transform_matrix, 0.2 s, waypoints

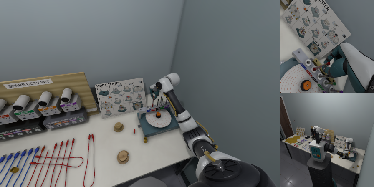R 535 -389 247, 3 0 -100, 99 17 3, 0, tips 15 37 124, 16 56 126, 6 45 63, -10 42 56, -22 41 51. Base. Camera 71 -44 736, 70 -35 -62, -45 -89 0
matrix: -0.169 0.985 0.026 0.535 0.986 0.169 -0.001 -0.389 -0.006 0.026 -1.000 0.247; gripper: 0.000; thumb: 0.015 0.037 0.124; index: 0.016 0.056 0.126; middle: 0.006 0.045 0.063; ring: -0.010 0.042 0.056; little: -0.022 0.041 0.051
base: 0.000 0.000 0.000

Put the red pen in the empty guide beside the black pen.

matrix: -0.401 0.916 0.026 0.535 0.916 0.401 0.003 -0.389 -0.007 0.025 -1.000 0.242; gripper: 0.001; thumb: 0.017 0.049 0.120; index: 0.018 0.043 0.121; ring: -0.011 0.042 0.056; little: -0.022 0.042 0.051
base: 0.000 0.000 -0.001
